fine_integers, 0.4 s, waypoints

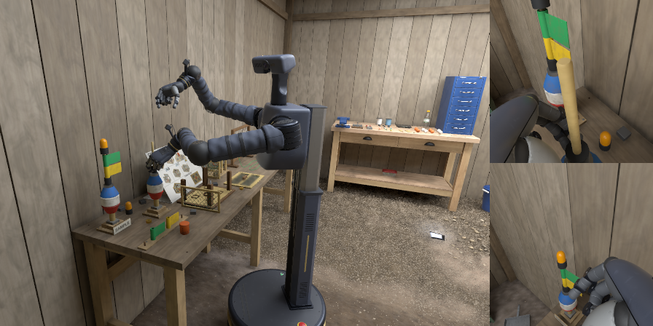R 539 -56 1295, 5 64 -76, 100 -8 0, 33, tips 15 14 124, 15 79 125, 7 44 74, -10 40 66, -21 39 60. L 617 -91 996, 34 -36 -87, -73 -68 0, 23, tips 15 -25 124, 24 -64 125, 7 -62 125, -10 -40 66, -22 -39 60. Base. Camera 376 1264 1428, -14 -95 -29, -99 14 2
53939,-5632,129511,-19014,-17434,-6899,3293,1488,1359,12412,1525,7925,12540,650,4379,7418,-970,4008,6623,-2113,3884,5966,61750,-9122,99615,26162,-11397,6958,2334,1517,-2502,12410,2392,-6429,12519,659,-6245,12515,-1000,-4019,6613,-2161,-3893,5969,0,0,0

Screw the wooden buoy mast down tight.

53937,-5566,129521,-19016,-17438,-6895,3289,1428,1417,12411,1527,7944,12542,652,4389,7398,-974,4014,6593,-2090,3877,5970,61845,-9106,99555,21625,-17114,5777,405,1762,-5658,11273,2160,-4755,12003,504,-4947,11863,-996,-4015,6113,-2010,-3897,5520,0,0,0
